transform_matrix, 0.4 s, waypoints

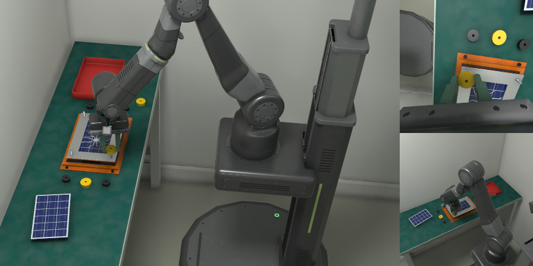R 487 83 77, 0 0 -100, 97 24 0, 30. Base. Camera 167 1401 1376, 3 -74 -68, -100 -8 4
matrix: -0.236 0.972 0.004 0.487 0.972 0.236 0.000 0.083 0.000 0.004 -1.000 0.077; gripper: 0.030
base: 0.000 0.000 0.000

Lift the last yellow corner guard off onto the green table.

matrix: -0.162 0.987 0.003 0.461 0.987 0.162 -0.003 0.159 -0.003 0.003 -1.000 0.062; gripper: 0.025
